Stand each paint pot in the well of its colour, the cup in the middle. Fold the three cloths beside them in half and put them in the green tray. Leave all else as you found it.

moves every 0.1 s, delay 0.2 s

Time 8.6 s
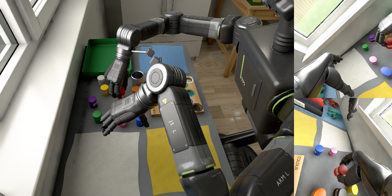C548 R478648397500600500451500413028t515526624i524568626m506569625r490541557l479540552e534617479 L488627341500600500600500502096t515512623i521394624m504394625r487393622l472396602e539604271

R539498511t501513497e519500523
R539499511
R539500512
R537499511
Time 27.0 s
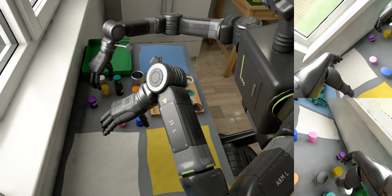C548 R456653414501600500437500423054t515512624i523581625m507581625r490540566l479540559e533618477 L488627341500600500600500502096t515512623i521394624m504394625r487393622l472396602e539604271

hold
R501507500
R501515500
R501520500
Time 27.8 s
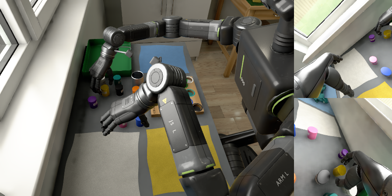C548 R456661414501600500437500423054t515512624i523581625m507581625r490540566l479540559e534622477 L488627341500600500600500502096t515512623i521394624m504394625r487393622l472396602e539604271

hold
Rt500506500i500495500m500495500
hold
Ri500495500m500495500
Rt500504500i500495500m500495500
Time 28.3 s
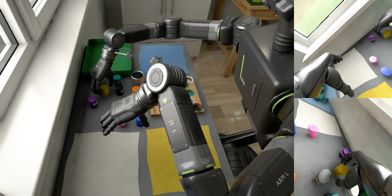C548 R456661414500600500437500423049t515515624i523579625m507579625r490540566l479540559e534622477 L488627341500600500600500502096t515512623i521394624m504394625r487393622l472396602e539604271

Rt500504500i500495500m500495500
Ri500495500m500495500
Rt500504500i500495500m500495500
Rt500504500i500495500m500495500
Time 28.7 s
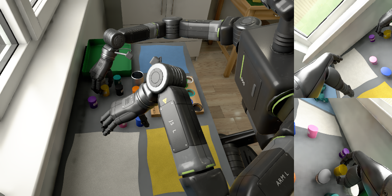C548 R456661414500600500437500423037t515520624i523573625m507572625r490540566l479540559e534622477 L488627341500600500600500502096t515512623i521394624m504394625r487393622l472396602e539604271

Rt500504500i500495500m500495500
Rt500499500i500494500m499500500
Rt500504499i500498499m499499499
Rt500510498i500497499m500496499r500500498l500500498
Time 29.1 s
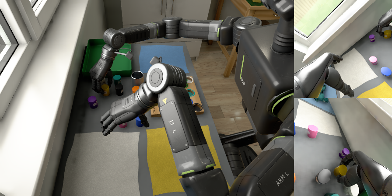C548 R456661414500600500437500423030t515523625i524568626m507568626r490540566l479540559e534622477 L488627341500600500600500502096t515512623i521394624m504394625r487393622l472396602e539604271

Rt501512498m500496499r500500497
Rt501508498l501500497
Rt501509498i499495498m500496498r500500497
Rr500500497l501501498
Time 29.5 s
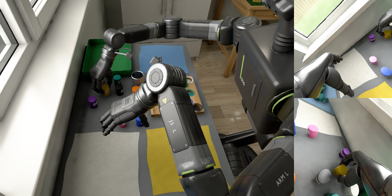C548 R456661414500600500437500423028t515525624i524568626m506568625r490540564l478540558e534622477 L488627341500600500600500502096t515512623i521394624m504394625r487393622l472396602e539604271

Rt501510498i499494498m500494498l500500498
Ri499494499r500500497l500500498
hold
R501494500r500501497l500501498
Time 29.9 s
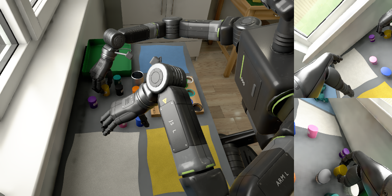C548 R456661414500600500437500423028t515525624i524567625m506567625r490540561l479540555e534622477 L488627341500600500600500502096t515512623i521394624m504394625r487393622l472396602e539604271

R502486500
R502478499t501511498r500501498l500501498e498488501
R503474499r500501498
R507472499501499500500l500501499
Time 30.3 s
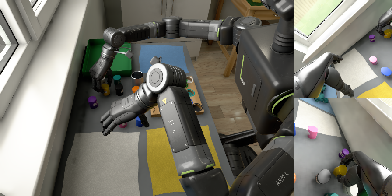C548 R456658414500600499437500423028t516524624i524567625m506567625r490541558l478541553e533620478 L488627341500600500600500502096t515512623i521394624m504394625r487393622l472396602e539604271

R512471499500496500500r500501499l500501499
R521475498500495500500
R531484497500494500500
R539492495500493500500
